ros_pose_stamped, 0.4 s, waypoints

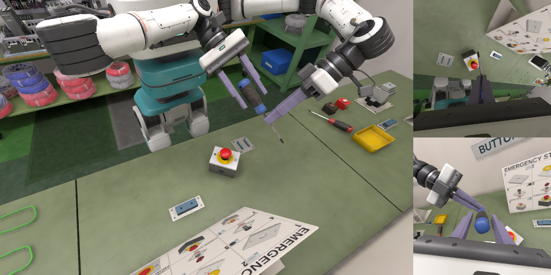R 444 65 327, 75 25 -61, -10 -87 -48, 54. L 505 88 285, -24 -53 -81, 53 -77 35, 5. Base. Camera 723 -274 638, -54 37 -76, 53 84 3
right_pose: {position: {x: 0.4440, y: 0.0654, z: 0.3265}, orientation: {x: -0.886, y: 0.148, z: -0.389, w: 0.204}}
right_gripper: {position: 0.0540}
left_pose: {position: {x: 0.5048, y: 0.0877, z: 0.2848}, orientation: {x: 0.921, y: 0.237, z: -0.194, w: 0.239}}
left_gripper: {position: 0.0050}
base: {forward: 0.0000, left: 0.0000, turn_left: 0.000}

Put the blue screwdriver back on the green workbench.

right_pose: {position: {x: 0.4347, y: 0.0619, z: 0.3325}, orientation: {x: -0.886, y: 0.148, z: -0.390, w: 0.204}}
right_gripper: {position: 0.0545}
left_pose: {position: {x: 0.5114, y: 0.0906, z: 0.2788}, orientation: {x: 0.921, y: 0.237, z: -0.194, w: 0.240}}
left_gripper: {position: 0.0003}
